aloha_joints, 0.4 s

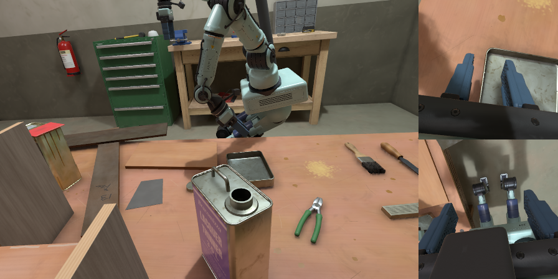R joints -42 29 -4 57 -21 97 34, 364 3 486, 0 0 -100, 0 -100 0, 94. L joints 59 24 15 122 -44 59 0, 9 416 135, -67 -9 -74, -14 99 0, 39. Torso joints 162. Camera 41 1247 520, 12 -89 -45, -99 -9 -8
[1.030, 0.416, 0.261, 2.130, -0.764, 1.024, -0.008, 0.42, -0.729, 0.498, -0.068, 1.002, -0.367, 1.692, 0.598, 1.00, 0.162]

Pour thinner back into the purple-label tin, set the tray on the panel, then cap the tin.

[1.003, 0.550, 0.225, 2.078, -0.825, 0.965, 0.061, 0.42, -0.729, 0.499, -0.068, 1.001, -0.367, 1.692, 0.598, 1.00, 0.162]
